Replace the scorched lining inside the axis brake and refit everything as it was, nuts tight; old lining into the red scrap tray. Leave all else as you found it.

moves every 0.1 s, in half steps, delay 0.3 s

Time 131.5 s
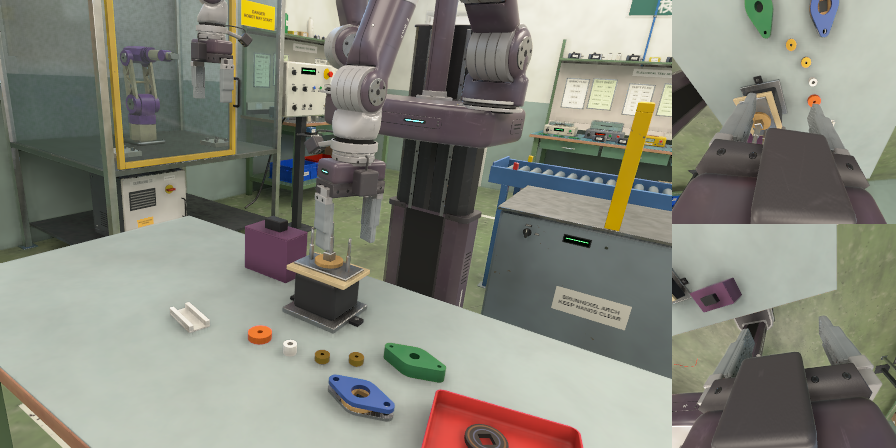C519 R429523530500600501423500564094e478417542 L510568414500600501418501443075e535451440

L520560416497480500500
L519564421497478500500
L518568428497476500500
L515572446497478500500
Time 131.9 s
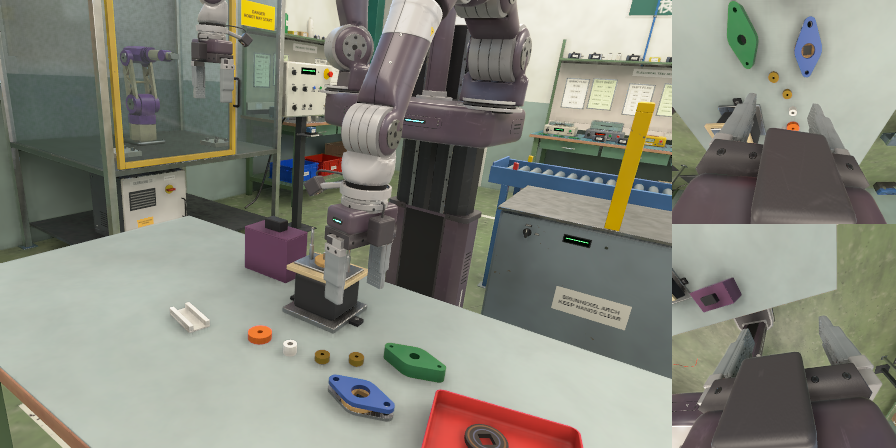C519 R429523530500600501423500564094e478417542 L514581395500600501428501430075e538467429

L511572463497482500500
L505556481497488500500
L502534494497492500500
L503516500
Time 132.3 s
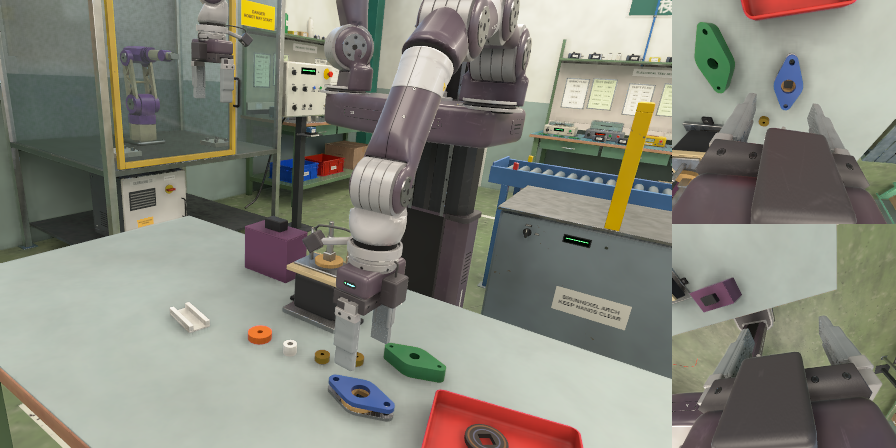C519 R429522530500600501423500564094e478417542 L516596383500600501440501420075e541487423

L502504501
hold
hold
hold
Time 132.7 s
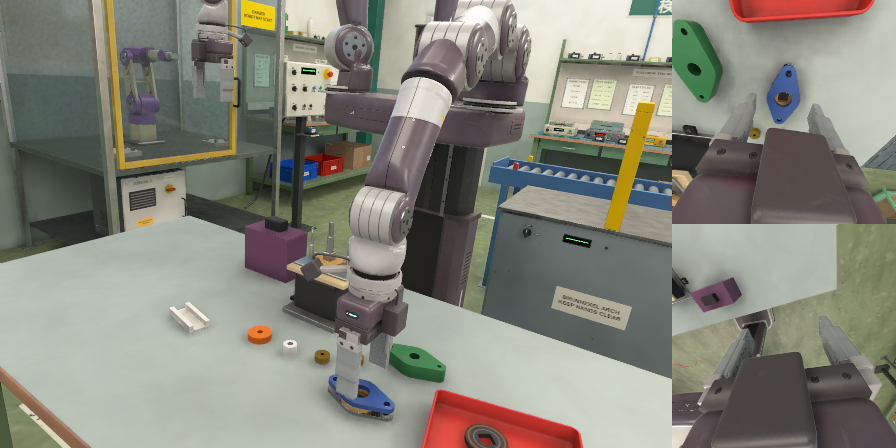C519 R429523530500600501423500564094e478417542 L517601382500600500443500418075e541492423

L502510501
L502522501
L500530500
L499536502
L500532503502498501500
